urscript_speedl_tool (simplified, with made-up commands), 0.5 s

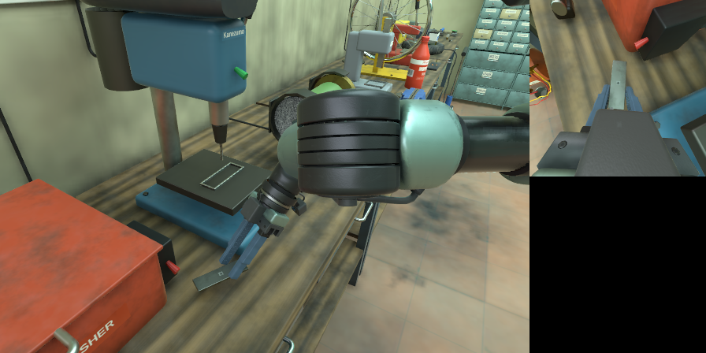R -56 462 418, -53 78 -32, -52 0 85, 29. Camera 1312, 1 54 84, 100 -2 0

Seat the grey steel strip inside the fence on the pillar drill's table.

speedl(in_tool([-0.010, 0.083, -0.196, 0.19, -0.05, -0.16]), a=5)
rq_move(255)
